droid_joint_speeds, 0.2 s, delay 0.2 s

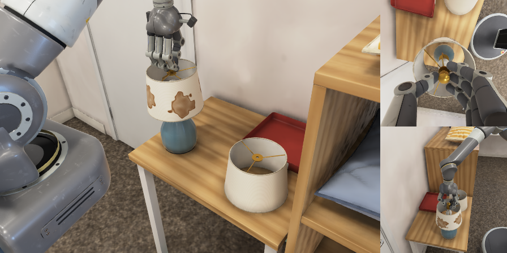R joints 16 52 46 87 -60 69 -158, 661 151 338, 0 0 -100, -100 0 0, 23, tips 0 -23 176, 30 15 176, 0 23 178, -30 17 177. Torso joints 907. Camera -106 -438 786, 66 46 -59, 53 -85 -7

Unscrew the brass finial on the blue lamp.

[0.01, 0.00, 0.00, -0.01, 0.00, 0.00, -0.01, 0.95, 0.000, 0.000, 0.000, 0.000, 0.000, 0.000, 0.000, 0.000, 0.000, 0.000, 0.000, 0.000, 0.000]
